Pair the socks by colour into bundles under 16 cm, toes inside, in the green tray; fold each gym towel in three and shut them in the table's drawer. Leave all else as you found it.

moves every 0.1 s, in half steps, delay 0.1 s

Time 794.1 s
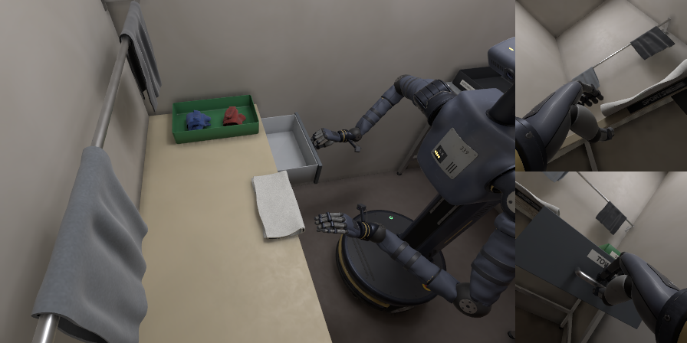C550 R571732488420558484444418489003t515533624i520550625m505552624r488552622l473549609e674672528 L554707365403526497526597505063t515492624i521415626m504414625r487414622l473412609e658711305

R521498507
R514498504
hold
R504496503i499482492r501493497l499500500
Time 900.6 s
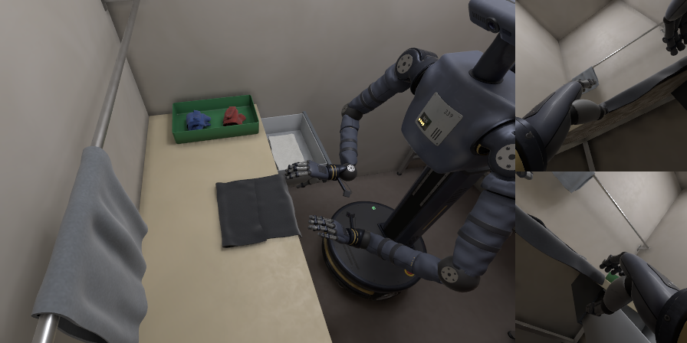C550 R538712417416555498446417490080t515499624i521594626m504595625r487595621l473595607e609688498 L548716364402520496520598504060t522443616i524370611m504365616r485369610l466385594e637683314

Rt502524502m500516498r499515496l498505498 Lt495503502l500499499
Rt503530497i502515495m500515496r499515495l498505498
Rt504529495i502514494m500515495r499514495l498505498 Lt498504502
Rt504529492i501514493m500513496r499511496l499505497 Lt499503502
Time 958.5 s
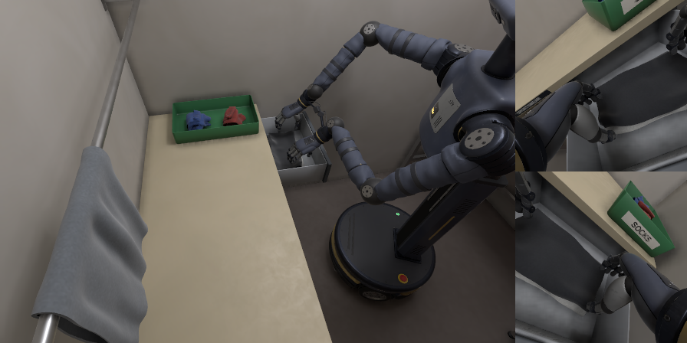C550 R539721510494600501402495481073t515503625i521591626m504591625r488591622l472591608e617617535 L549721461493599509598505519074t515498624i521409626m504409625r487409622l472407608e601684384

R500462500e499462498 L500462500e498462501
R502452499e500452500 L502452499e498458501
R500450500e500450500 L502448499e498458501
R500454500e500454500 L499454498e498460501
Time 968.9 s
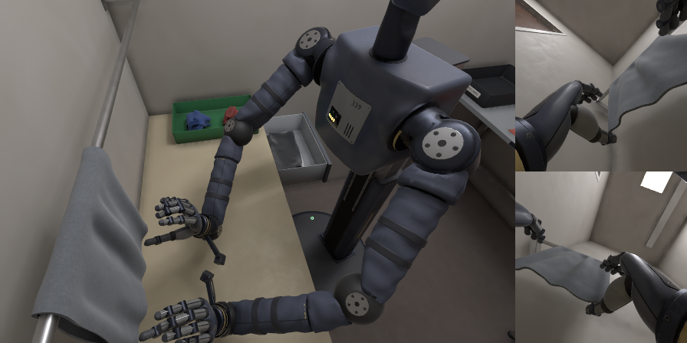C550 R445630319430451448552415510083t515498625i521595626m504596625r488596622l472597606e485641412 L455630273424449461449585490083t515503624i521404626m504404625r487404622l472403606e550642288

R468498494499500502500 L468498494501500503500
R472496494499500502500 L472498494
R480498495499500502500 L482498496
R488500497 L489498500500500500500
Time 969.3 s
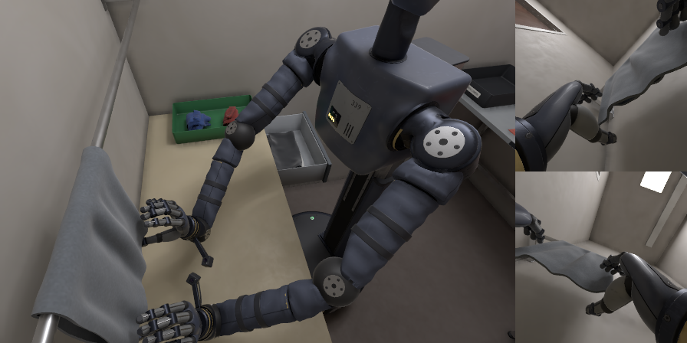C550 R438629317431450448553416511083t515498625i521595626m504596625r488596622l472597606e487639405 L448629272424448461447584490083t515503624i521404626m504404625r487404622l472403606e540640295

hold
hold
hold
hold
hold
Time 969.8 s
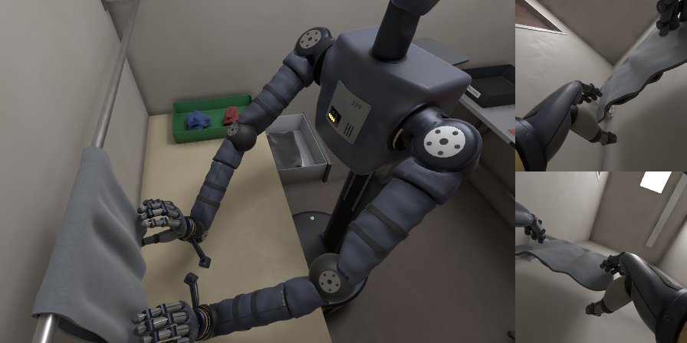C550 R437629317431450448553416511083t515498625i521595626m504596625r488596622l472597606e488638402 L447629272425447461447584490083t515503624i521404626m504404625r487404622l472403606e538640297

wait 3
Rt500504500i500496500m500495500r500496500l500499501 Lt500494500i500504500m500505500r500505500l500502501
hold
Rt500504500i500496500m500495500r500496500l500497501 Lt500495500i500504500m500505500r500505500l500502501
Rt500504500i500496500m500495500r500496500l500495502 Lt500495500i500504500m500505500r500505500l500504502
Rt500504500i500496500m500495500r500496500l500494502 Lt500495500i500504500m500505500r500505500l500504502
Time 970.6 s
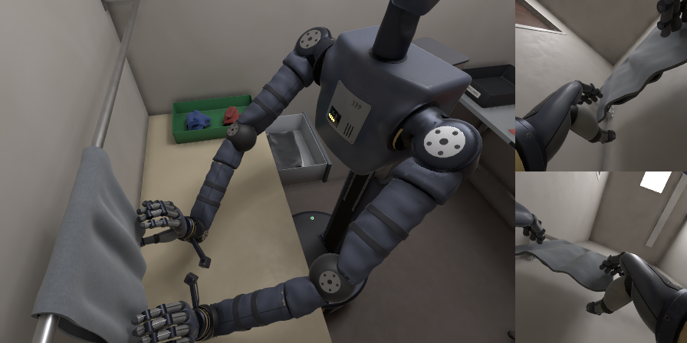C550 R437629317431450448553416511074t515502625i521591626m504591625r488592622l473594608e488638402 L447629272424448461447584490073t515497624i521408626m504409625r488409622l472405607e538640297

Rt500504500i500496500m500495500r500496500l500495501 Lt500495500i500504500m500505500r500505500l500504501
Rt500504500i500496500m500495500r500496500l500497500 Lt500495500i500504500m500505500r500505500l501504501
Rt500504500i500496500m500495500r500496500l499500499 Lt500495500i500504500m500505500r500505500l500504500
Ri500496500m500495500r500495500l499502499 Lt500496500i500505500m500505500r500505500
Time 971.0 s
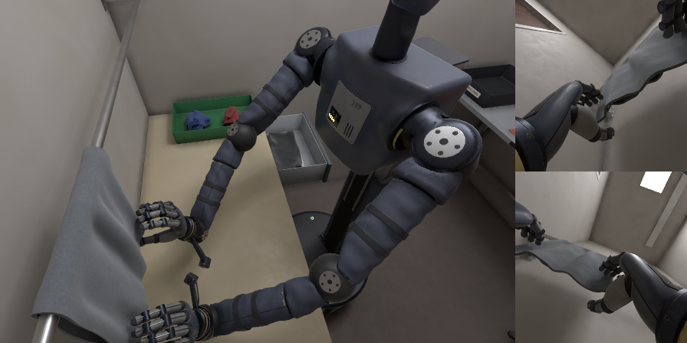C550 R437629317431450448553416511064t515507625i521586626m504584625r488587622l474584611e488638402 L447629272425448461447584490062t515491624i521413626m504416625r488415622l473413610e538640297

Rt500504500i500495500m500495500r500495500l499503498 Lt500496500i500505500m500505500r500505500l499499499
Rt500504500i500495500m500495500r500495500l499504498 Lt500496500i500505500m500505500r500505500l499497498
Rt500504500i500495500m500495500r500495500l499508498 Lt500496500i500505500m500505500r500505500l499497498
Rt500504500i500495500m500495500r500495500 Lt500496500i500505500m500505500r500505500l499497498
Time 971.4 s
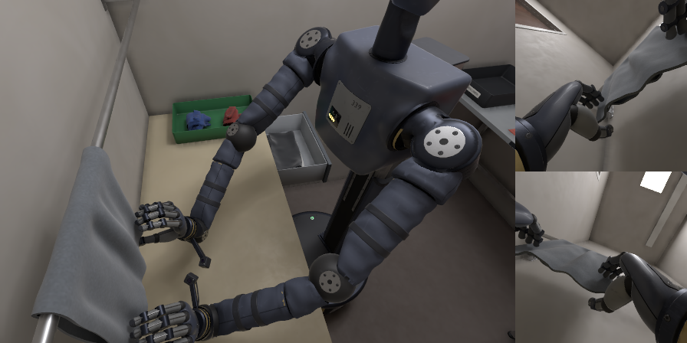C550 R437629317431450448553416511053t515511625i521580626m504578625r488581622l473582611e488638402 L447629272425448461447584490050t515486624i521420626m504422625r488422622l473417611e538640297

Rt500504500i500495500m500495500r500495500 Lt500496500i500505500m500505500r500505500l499492498
Rt500504500i500495500m500495500r500495500 Lt500496500i500505500m500505500r500505500
Rt500505500i500494500m500495500r500494500 Lt500496500i500505500m500505500r500505500
Rt500505500i500494500m500495500r500494500 Lt500496500i500506500m500505500r500505500
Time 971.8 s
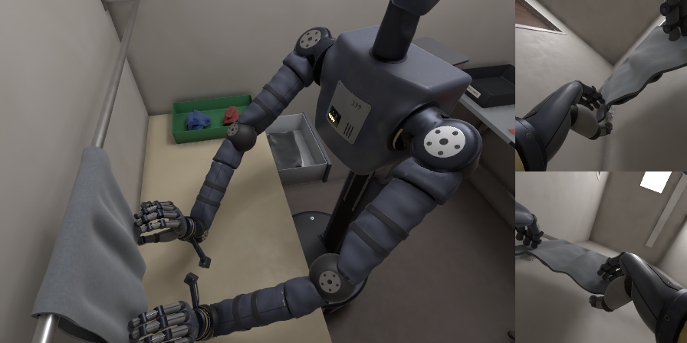C550 R437629317431450448553416511042t515516625i521574626m504571625r488575622l472590609e488638402 L447629272425448461447584490039t515481624i521426626m504428625r488428622l472412609e538640297

Rt500504500i500494500m500495500r500494500 Lt500496500i500506500m500505500r500505500
Rt500505500i500494500m500495500r500494500 Lt500496500i500506500m500505500r500505500
Rt500505500i500494500m500495500r500494500 Lt500496500i500506500m500505500r500505500
Rt500505500i500494500m500495500r500494500 Lt500496500i500506500m500505500r500505500
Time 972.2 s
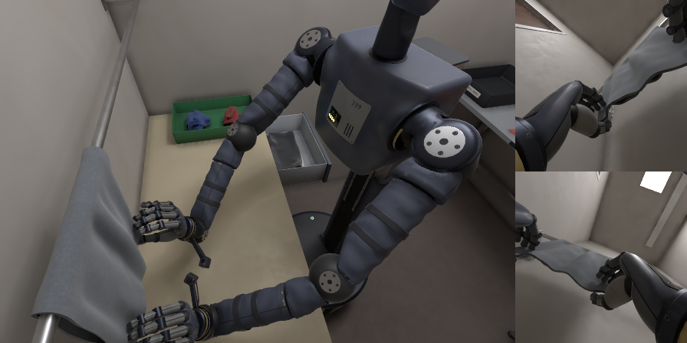C550 R437629317431450448553416511029t515521625i521566626m504565625r488567622l472590609e488638402 L447629272425448461447584490027t515476624i521433626m504435625r488434622l472410609e538640297

Rt500505500i500494500m500495500r500494500 Lt500496500i500506500m500505500r500505500
Rt500505500i500494500m500495500r500494500 Lt500496500i500506500m500505500r500505500
Rt500505500i500494500m500495500r500494500 Lt500496500i500506500m500505500r500505500
Rt500505500i500494500m500495500r500494500 Lt499496500i500506500m500505500r500505500
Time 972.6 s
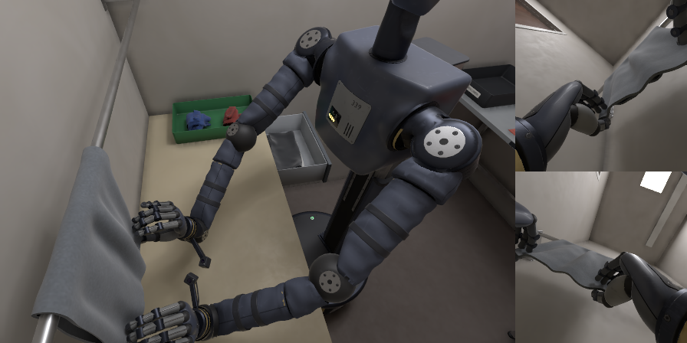C550 R437629317431450448553416511016t515528625i521559626m504559626r488559622l472590609e488638402 L447629272425448461447584490015t516472624i521441626m504441625r488441622l472410609e538640297

Rt500505500i500493500m500494500r500494499 Lt499496500i500507500m500505500r500505500
Rt500505500i500493499m500494500r500494499 Lt500496500i500507499m500505500r500505500
Rt500505499i500493498m500494499r500495500 Lt500495500i500507498m500505500r500505500
Rt500506500m500495500r500496500 Lt500495500m500505500r500505500
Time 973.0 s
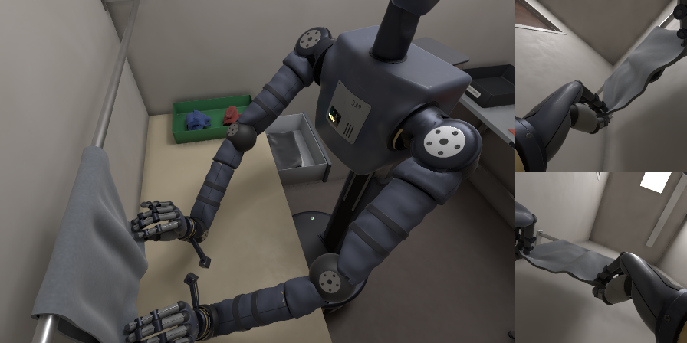C550 R437629317431450448553416511003t515533625i521551626m504552626r488551621l472590609e488638402 L447629272425447461447584490004t515467625i521448626m504448625r488447622l472410609e538640297

Rm500496500r500497500 Lt500494500m500504500r500505500
Rt501511497i499494498m500497499 Lt500493499
Rt502526490i498485494m501492496 Lt501494498i499502499m500502499
Rt505537481i497478489m501489493l500499500 Lt502480493i498510496m501507497l500501500
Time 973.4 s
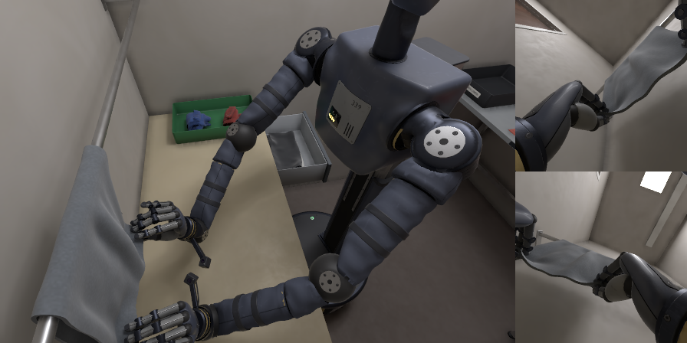C550 R437629317431450448553416511000t515535626i521550626m504548626r488547622l472590609e488638402 L447629272425448461447584490000t514466626i522450626m504451626r488453622l472410609e538640297

Rt505539480i497478489m501488493 Lt504467485i498517492m501510494
Rl500498500 Lt506460480i498521490m501512493l500502501
Ri497479489l500498501 Lt506461480l500503501
Rl500497501
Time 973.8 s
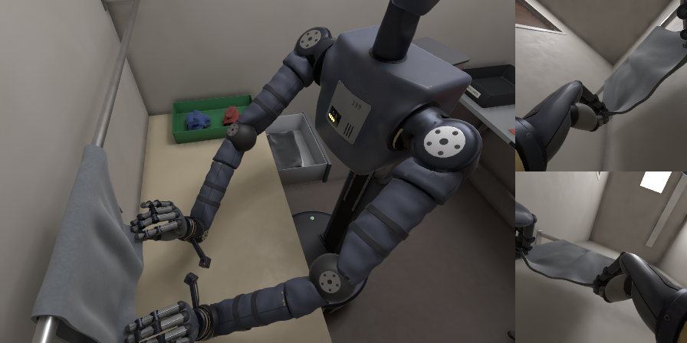C550 R437629317431450448553416511000t515537625i522548625m504548626r488547622l472588609e488638402 L447629272425447461447584490000t514464625i520450625m504452626r488454622l472411609e538640297

Rl501498500 Ll501501500
Rl501501500
Rl500501500
hold
Rl500501500 Ll500501500
R505498502501500498500l500501500 L504498500
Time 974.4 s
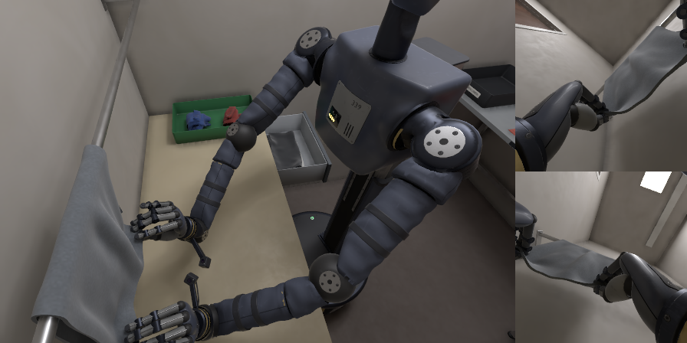C550 R437629317431450448553416511000t514537625i521549625m503548626r488547622l472587610e488638402 L447629272425447461447584490000t514464625i521450625m505451626r488454622l473413610e538640297

R511498505502500496500 L511498500501500498500
R517496510501502494500 L518498504501500494500
R527494512500502491500l500501500 L527494508502500490500
R535490516500502489500 L533490510501500487500
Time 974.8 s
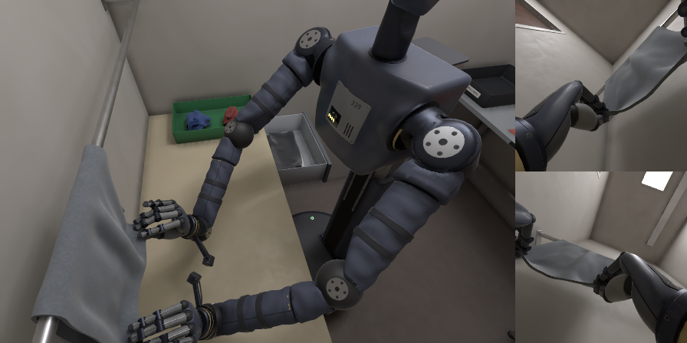C550 R439629318429452449551414510000t514537625i521549625m503548626r488547622l472588610e485639408 L449629272423449460449585490000t514464625i521450625m505451626r488454622l473414610e543640293

R536486518501502487500 L534486513501500487500
R532484521501502487500 L534484513501502487500
R531484523501502487500 L531482514501504487500
R529480524501502487500 L527480514501504487500
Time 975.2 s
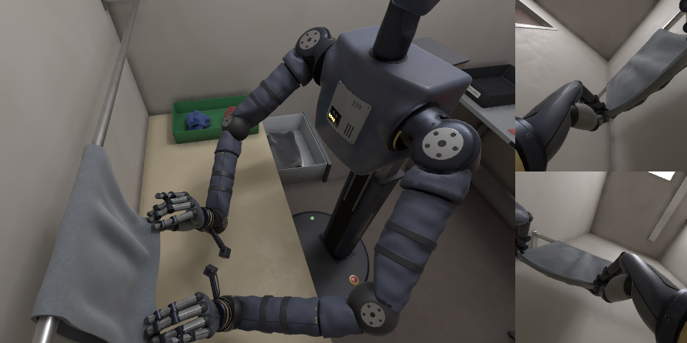C550 R446627322424460449542410508000t514537625i521548625m503548626r488547621l472588610e483643419 L456627274419458460458590492000t514464625i521450625m505451626r488454622l473414610e557640282

R525478522501502487500 L525478513499504487500
R521478521500502489500 L521478512500502489500
R516480518500502491500 L515482511500502491500
R507488514501502494500 L509486509501502494500
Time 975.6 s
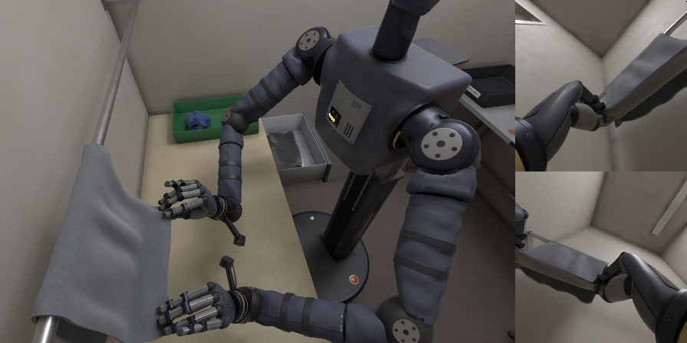C550 R452622327419468450533406506000t514537625i521549625m503548626r488547621l472588610e482645428 L462622277414467461467594494000t514464625i521450625m505452626r488454622l473414610e567637275

R503494508 L505492504
hold
L501500498498500499500
hold
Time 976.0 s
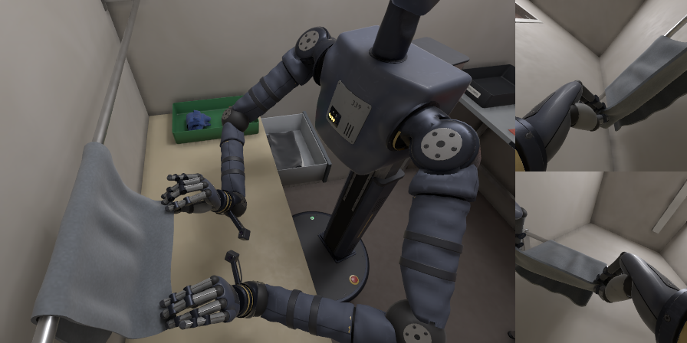C550 R453621329418471451531405506000t514537625i521549625m503548626r488547621l472588610e482645430 L463621279413470462469595494000t514464625i521450625m505452626r488454622l473414610e570635273

L501498498500500500500
R501498503
R501492503e497490501 L500492500e498488499
R499480502e497478501 L500480500e498476499
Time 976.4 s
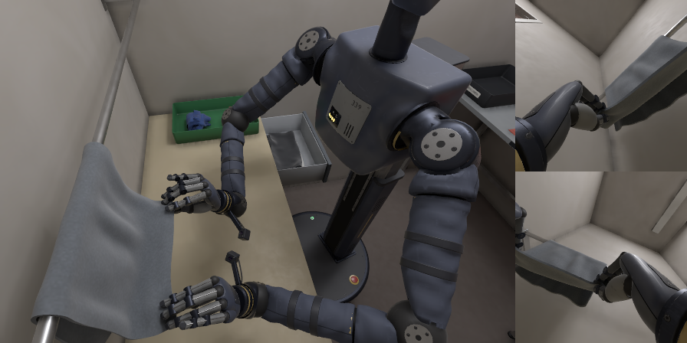C550 R453620329418471451531405506000t514537625i521549625m503548626r488547621l472588610e482645430 L463620279413470462470595494000t514464625i521450625m505452626r488454622l473414610e570635273

R499468502e499466502 L501468498e498466499
R501458503e499460502 L501456498e501460498
R502450501e497456501 L500448500e502456496
R499450502e497458501 L500450500e502456496
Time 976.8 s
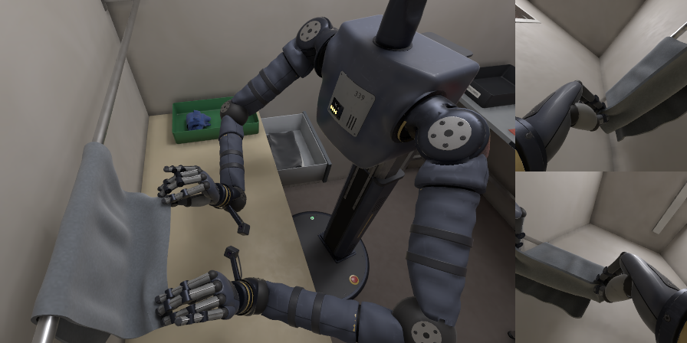C550 R453612329418470451531405506000t514537625i521549625m503548626r488547621l472588610e481638430 L463612279413470462470595494000t514464625i521450625m505452626r488454622l473414610e570628272

R499456502e499460502 L501456498e501458498
R500462500e500460500 L501460498e500460500
R502460501e500460500 L500460500e500460500
R502458501e499460502 L500458500e500460500
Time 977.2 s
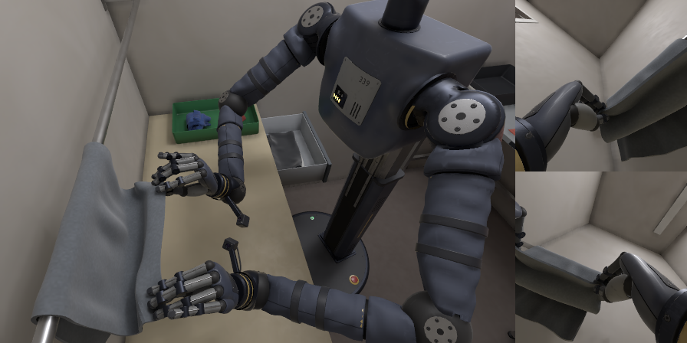C550 R453602329418471451531405506000t514537625i521549625m503548626r488547621l472588610e481629430 L463602279413470462470595494000t514464625i521450625m505452626r488454622l473414610e570619272

R499462502e502462501 L498462499e499462502
R499460502e502460501 L499460497e500460500
R502460501e500460500 L500460500e500458500
R502460501e500460500 L500458500e500458500
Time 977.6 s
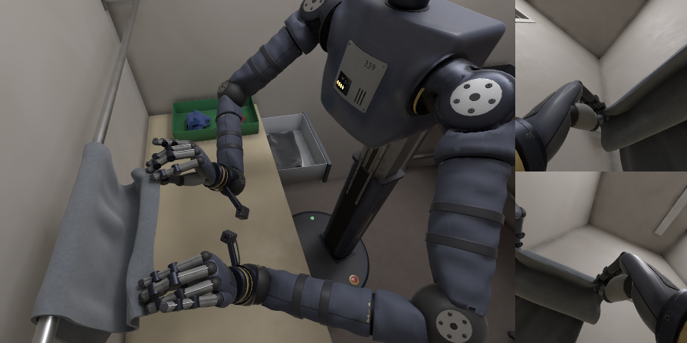C550 R453593329418470451531405506000t514537625i521549625m503548626r488547621l472588610e481620431 L463593279413470462470595494000t514464625i521450625m505452626r488454622l473414610e570610272

R500462500e500460500 L501460498e500460500
R499462502e500460500 L501460498e500460500
R501462503e499460502 L500462500e500460500
R501468503e502462501 L500466500e499462502
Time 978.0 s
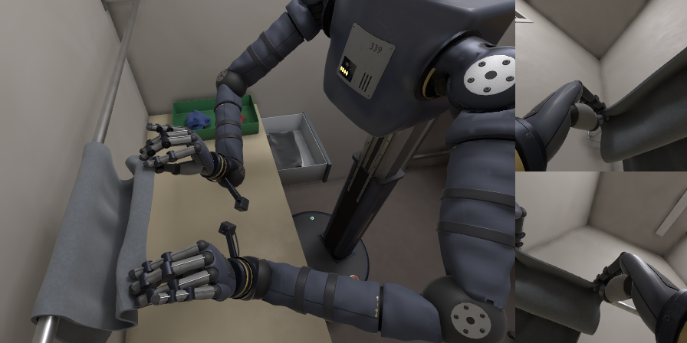C550 R453584329418470451531405506000t514537625i521549625m503548626r488547621l472588610e481611430 L463584279413470462470595494000t514464625i521450625m505452626r488454622l473414610e570601272

R499478502e503470499 L500478500e498470504
R500490500 L500490500
hold
L499500497
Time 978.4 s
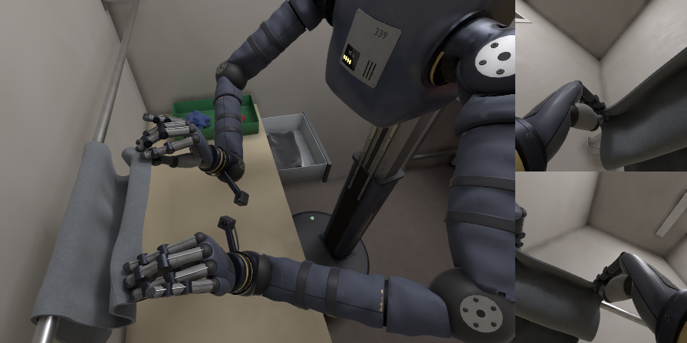C550 R453581329418470451531405506000t514537625i521549625m503548626r488547621l472588610e481604430 L463581279413470462470595494000t514464625i521450625m505452626r488454622l473414610e569595273

hold
hold
B499500499
B492500492
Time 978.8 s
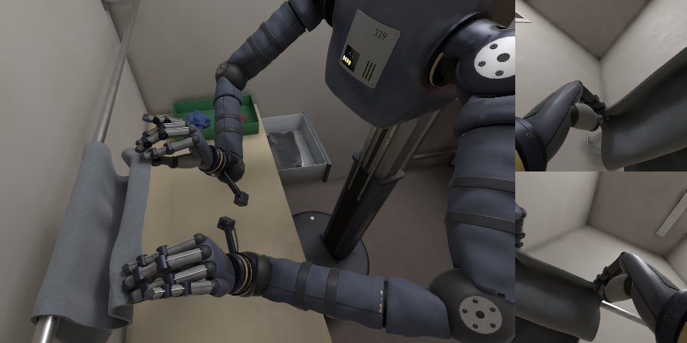C550 R453581329418470451531405506000t514537625i521549625m503548626r488547621l472588610e481605430 L463581279413470462470595494000t514464625i521450625m505452626r488454622l473414610e569595272

B478500477
R506496507 L505494504 B463501460
R514492514 L512490512 B453502448
R516492519 B449503445
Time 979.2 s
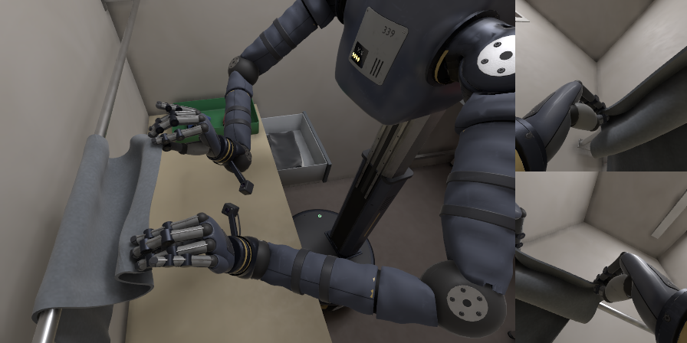C550 R457581343414471458531405503000t514537625i521549625m503548626r488547621l472588610e492605440 L462582292410470469470595497000t514464625i521450625m505452626r488454622l473414610e570595277

L511492510 B452502449
R501500498 B460502460
R491506487500500498500 L489508485 B474501474
R486508487 B489501490
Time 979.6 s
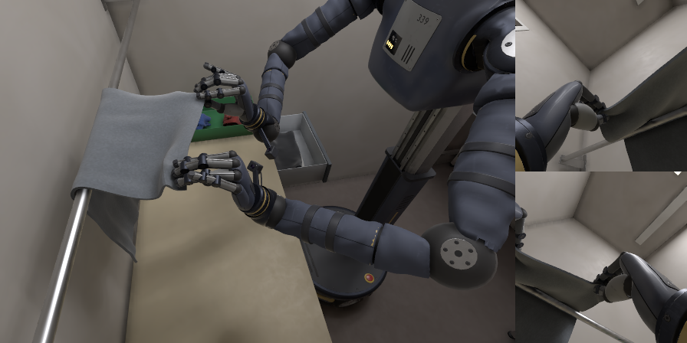C550 R472580371409470471532405499000t514537625i521549625m503548626r488547621l472588610e519605461 L470579321406469483468595501000t514464625i521450625m505452626r488454622l473414610e571595288

R487506491 L488508488 B491500500
B480500502
B466500501
B455500500
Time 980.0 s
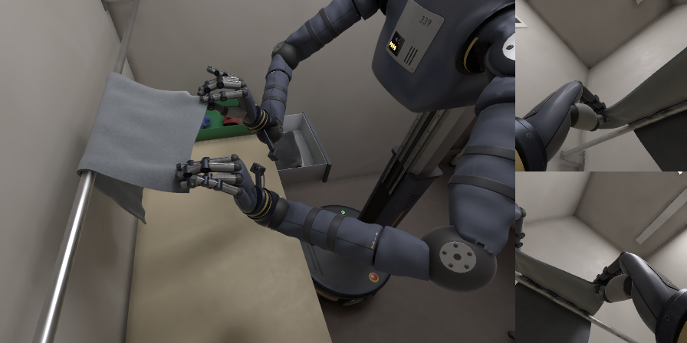C550 R474582371408472471530405498000t514537625i521549625m503548626r488547621l472588610e527605464 L472582320406471483470595502000t514464625i521450625m505452626r488454622l473414610e576595290

B446500500
B441500499
B440500499
B443500500
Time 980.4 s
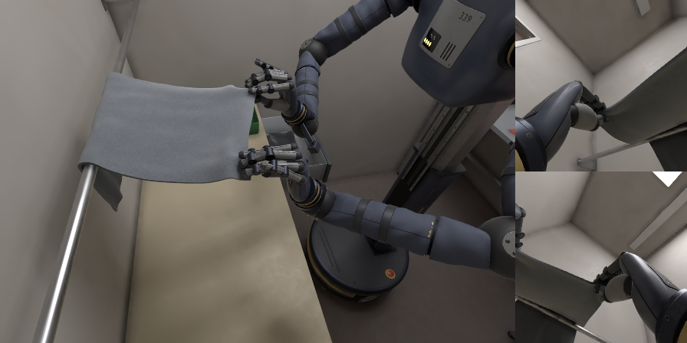C550 R502580377409470472531405499000t514537625i521549625m503548626r488547621l472588610e549605469 L500580326406469484469595501000t514464625i521450625m505452626r488454622l473414610e599594293

B450500500
B460500500
B471500499
B484500500
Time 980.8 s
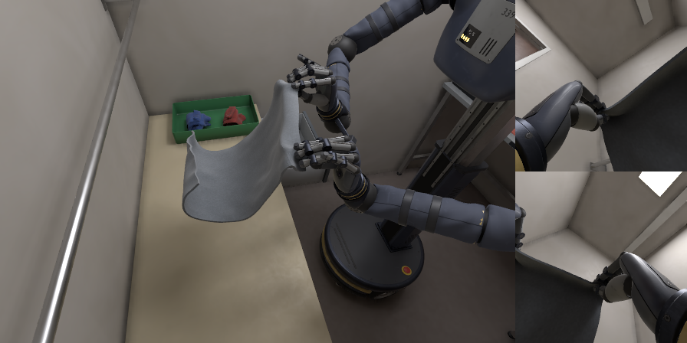C550 R521581381409471472531405499000t514537625i521549625m503548626r488547621l472588610e571605473 L519581330406470484469595501000t514464625i521450625m505452626r488454622l473414610e620595298

hold
hold
hold
hold
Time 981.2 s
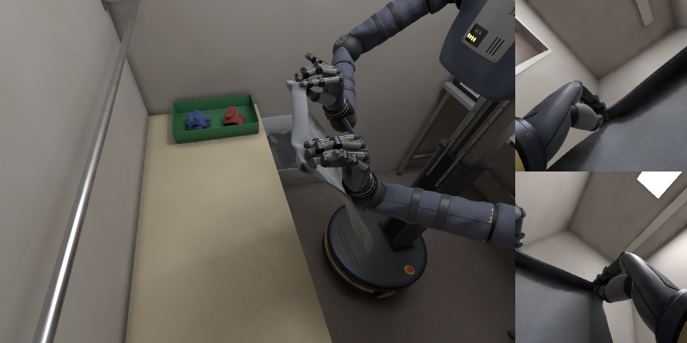C550 R525580381409471472531405499000t514537625i521549625m503548626r488547621l472588610e575605473 L522580331406470484469595501000t514464625i521450625m505452626r488454622l473414610e624595299

hold
hold
R506498501 L506496501
hold
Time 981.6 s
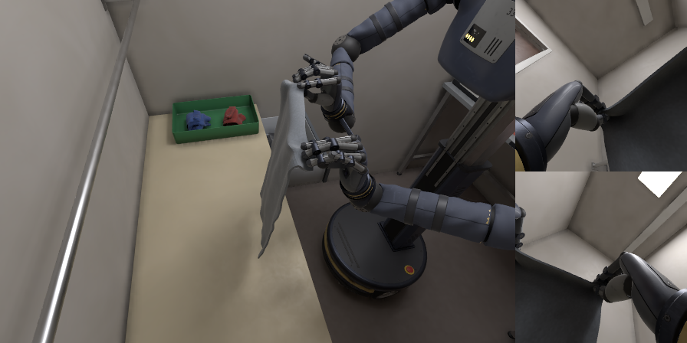C550 R524580381409471472531405499000t514537625i521549625m503548626r488547621l472588610e575605473 L522580330406470484469595501000t514464625i521450625m505452626r488454622l473414610e624595299

hold
hold
L500500500
hold
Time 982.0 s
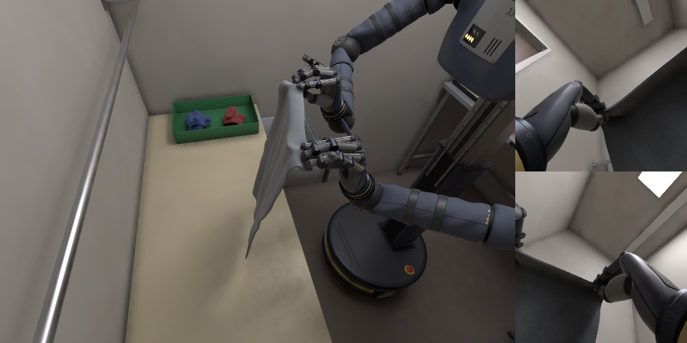C550 R524581381409471472531405499000t514537625i521549625m503548626r488547621l472588610e575605473 L521581330406470483469595501000t514464625i521450625m505452626r488454622l473414610e624595299

hold
hold
hold
hold
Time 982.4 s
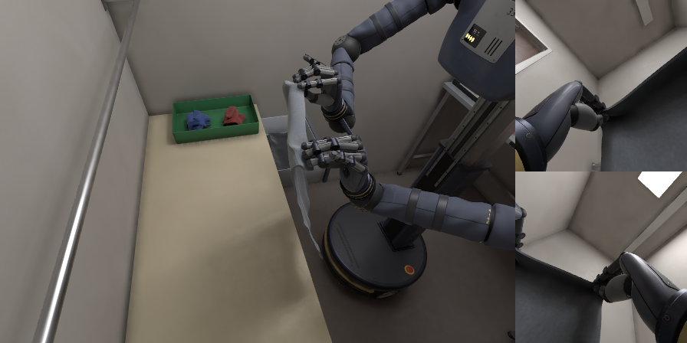C550 R524581381409471472531405499000t514537625i521549625m503548626r488547621l472588610e575605473 L522581330406470483469595501000t514464625i521450625m505452626r488454622l473414610e624595299

hold
R502498502
hold
hold
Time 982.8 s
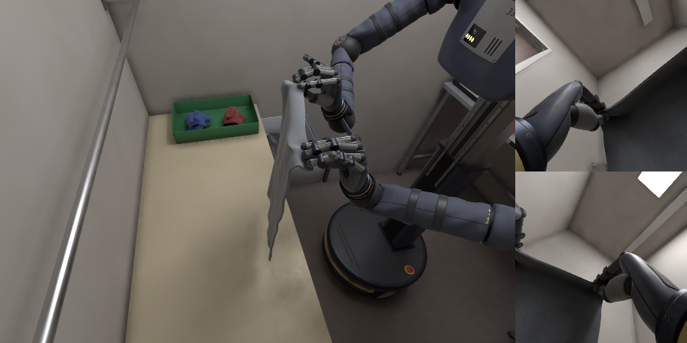C550 R524581381409471472531405499000t514537625i521549625m503548626r488547621l472588610e575605473 L522581330406470483469595501000t514464625i521450625m505452626r488454622l473414610e624595299

hold
hold
hold
hold
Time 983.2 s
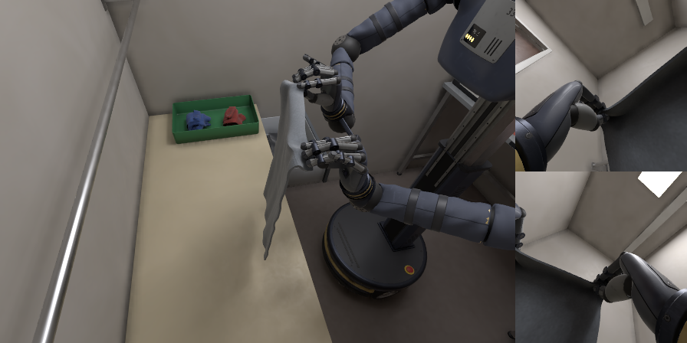C550 R524581381409471472531405499000t514537625i521549625m503548626r488547621l472588610e575605473 L522581330406470483469595501000t514464625i521450625m505452626r488454622l473414610e624595299

hold
hold
hold
hold
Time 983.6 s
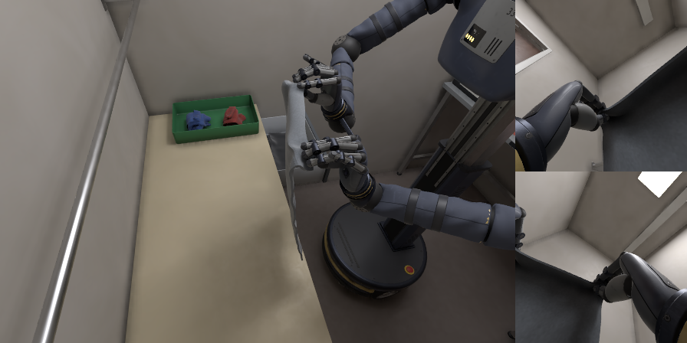C550 R524580381409471472531405499000t514537625i521549625m503548626r488547621l472588610e575605473 L522581330406470483469595501000t514464625i521450625m505452626r488454622l473414610e624595299

hold
hold
hold
hold
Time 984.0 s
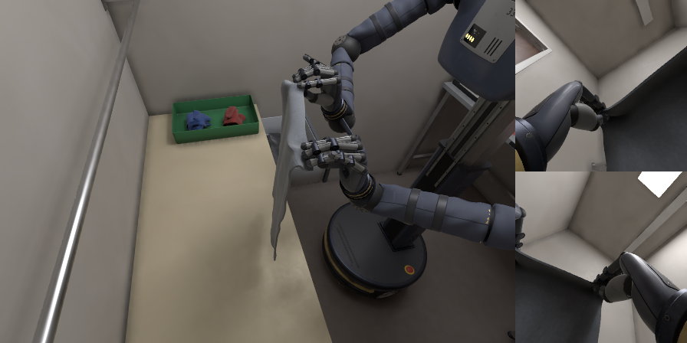C550 R524580381409471472531405499000t514537625i521549625m503548626r488547621l472588610e575605473 L522581330406470483469595501000t514464625i521450625m505452626r488454622l473414610e624595299

hold
hold
hold
hold
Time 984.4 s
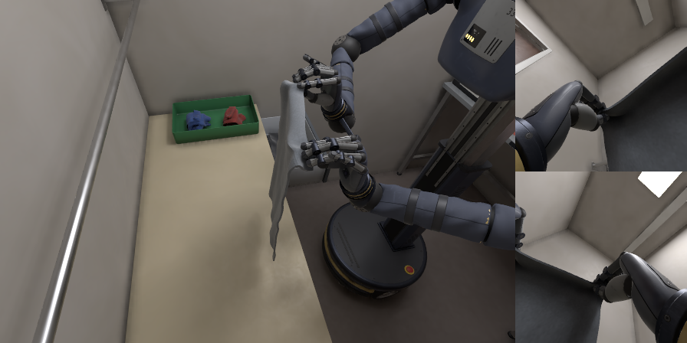C550 R524580381409471472531405499000t514537625i521549625m503548626r488547621l472588610e575605473 L522581330406470483469595501000t514464625i521450625m505452626r488454622l473414610e624595299

hold
hold
hold
hold
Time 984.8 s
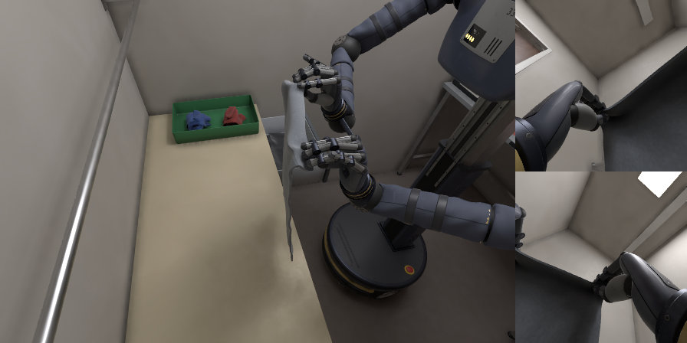C550 R524580381409471472531405499000t514537625i521549625m503548626r488547621l472588610e575605473 L522581330406470483469595501000t514464625i521450625m505452626r488454622l473414610e624595299

hold
hold
hold
hold
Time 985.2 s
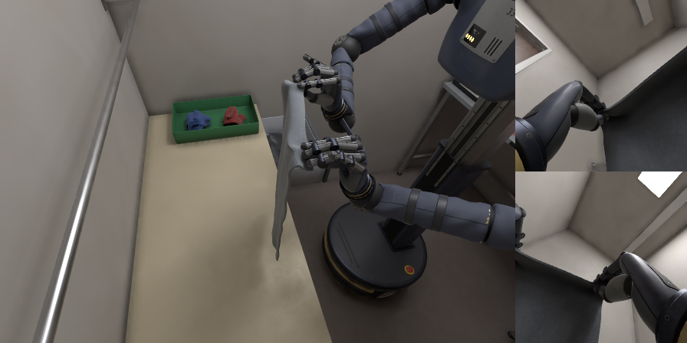C550 R524580381409471472531405499000t514537625i521549625m503548626r488547621l472588610e575605473 L522581330406470483469595501000t514464625i521450625m505452626r488454622l473414610e624595299

hold
hold
hold
hold
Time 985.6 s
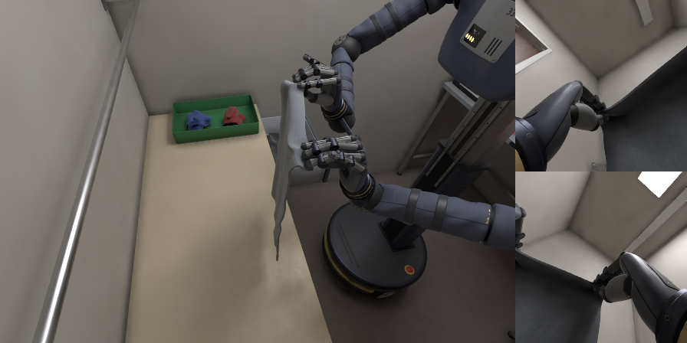C550 R524580381409471472531405499000t514537625i521549625m503548626r488547621l472588610e575605473 L522581330406470483469595501000t514464625i521450625m505452626r488454622l473414610e624595299

hold
R503498505500500498500 L506498503500500498500
R506496509501500496500 L511496508501500496500
R511492516499498494500 L519492516499498494500
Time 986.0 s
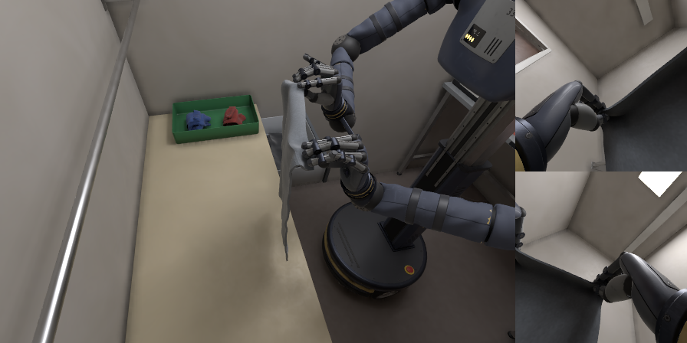C550 R524580382408472472530405498000t514537625i521549625m503548626r488547621l472588610e575605474 L522581331406471483470595502000t514464625i521450625m505452626r488454622l473414610e624595299

R518488524500496490500 L527488521500498490500
R521486530501496486500 L534486527501498486500
R524484533501498486500 L539484532501498486500
R524484535501498486500 L539482532499498486500
